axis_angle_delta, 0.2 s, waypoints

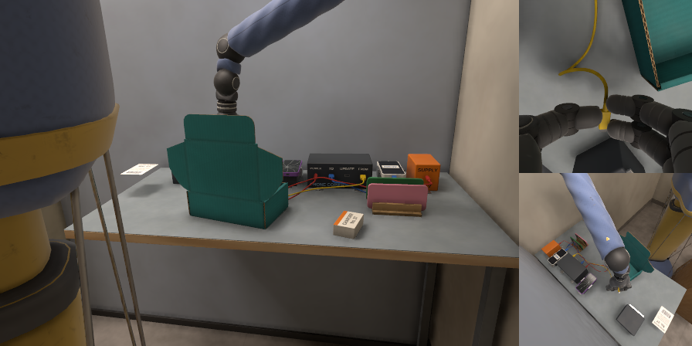R 569 -503 82, 8 5 -100, -36 93 2, 4, tips 0 -15 159, 15 10 160, -15 13 161. Base. Camera -478 -249 400, 90 -31 -31, -34 -94 -5

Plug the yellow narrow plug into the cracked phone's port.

position: -2.2 -3.8 0.0; rotation: 0.13 -0.05 -0.99 16.2; gripper: 0.0; thumb: 0.0 1.4 -0.9; index: 0.0 -1.1 -0.7; middle: 0.0 -1.3 -0.8
base: 0.0 0.0 0.0
